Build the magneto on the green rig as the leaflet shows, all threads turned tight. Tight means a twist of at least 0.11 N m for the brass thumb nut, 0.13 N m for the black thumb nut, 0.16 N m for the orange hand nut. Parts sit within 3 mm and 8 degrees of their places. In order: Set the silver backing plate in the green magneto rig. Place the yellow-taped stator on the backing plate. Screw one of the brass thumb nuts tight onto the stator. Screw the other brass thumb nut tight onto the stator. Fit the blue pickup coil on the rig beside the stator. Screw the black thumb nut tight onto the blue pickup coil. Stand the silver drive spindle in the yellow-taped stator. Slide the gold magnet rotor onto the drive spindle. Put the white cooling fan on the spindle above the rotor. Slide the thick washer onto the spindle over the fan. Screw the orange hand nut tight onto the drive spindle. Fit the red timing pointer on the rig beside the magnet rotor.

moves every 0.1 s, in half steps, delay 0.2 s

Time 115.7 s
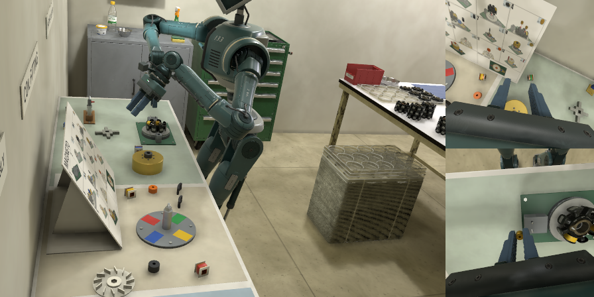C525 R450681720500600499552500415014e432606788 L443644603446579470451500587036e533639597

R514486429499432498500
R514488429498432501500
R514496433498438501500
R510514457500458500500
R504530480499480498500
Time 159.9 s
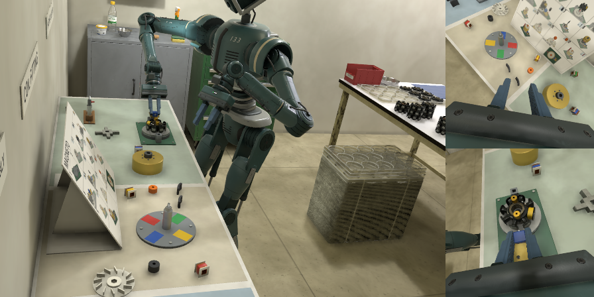C525 R452684707518572433403500475021e426608807 L501644591461579452422500563036e587639619

R496504500
R498508501501500502500
R501514502
R500514500
R500512500
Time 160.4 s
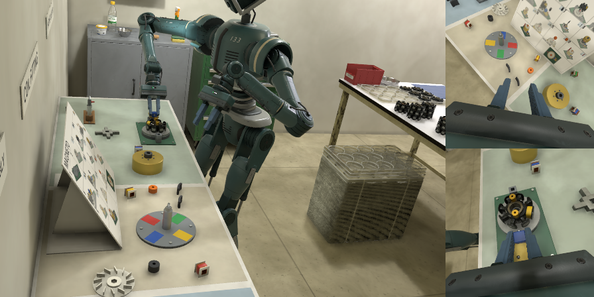C525 R452686707517573434403499475021e426609807 L501645591461579452422500563036e587639619

hold
R500502500
hold
hold
hold
hold
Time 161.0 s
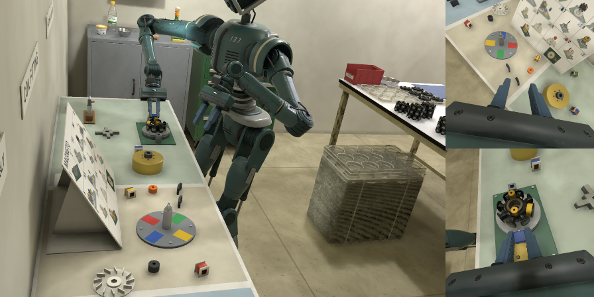C525 R452688707517573434403499475021e426610806 L501645591461579452422500563036e587639619

hold
R499500503
hold
hold
R498508501
R498514501
R499512503
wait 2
R501504502503500501517
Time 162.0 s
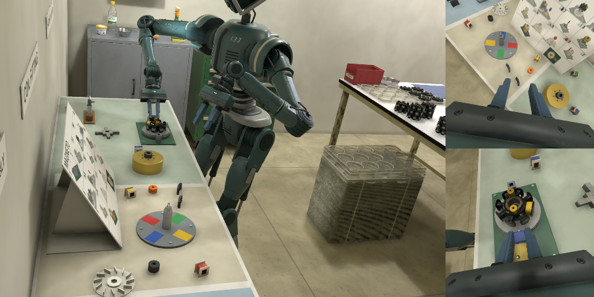C525 R452689707517573433403499475021e426611806 L501644591461579452422500563036e587639619

hold
R500502500
hold
R498496501
R498482505
